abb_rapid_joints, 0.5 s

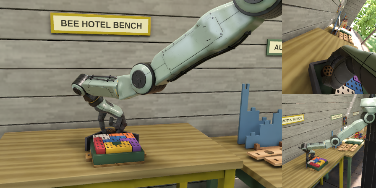R joints 34 50 37 -37 -99 128, 548 -483 72, 7 -21 -98, -93 -36 1, 37, tips 20 27 149, 31 83 150, 8 83 150, -13 52 67. Torso joints 707. Base. Camera 283 715 460, 11 -98 -18, -99 -11 2
MoveAbsJ [33.7,49.8,36.7,-37.2,-99.3,127.7], vmax, fine, tool0;
g_MoveTo 37.1;
Set_thumb [19.9,26.7,148.8];
Set_index [30.7,82.8,149.7];
Set_middle [8.0,82.9,149.8];
Set_ring [-13.4,52.0,67.4];
Set_torso [707.2];
Set_base [0.0,0.0,0.0];

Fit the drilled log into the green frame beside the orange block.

MoveAbsJ [33.7,49.8,36.4,-37.2,-99.0,127.9], vmax, fine, tool0;
g_MoveTo 45.3;
Set_thumb [19.7,21.7,148.8];
Set_index [31.0,88.9,149.8];
Set_middle [8.1,89.5,149.9];
Set_ring [-13.3,51.1,68.9];
